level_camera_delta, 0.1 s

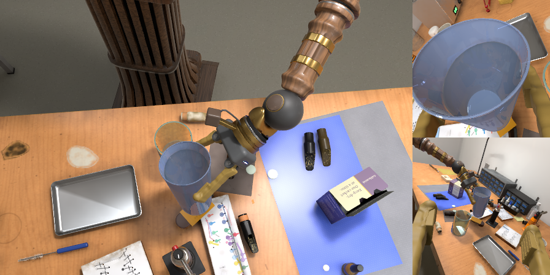R -412 516 489, 83 11 -54, -54 -5 -84, 100. L -34 710 203, -77 49 -41, -34 24 91, 86. Camera 1774, -1 93 36, 100 1 0

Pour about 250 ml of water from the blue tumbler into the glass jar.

R500500501500500500500 L500500502497500499487
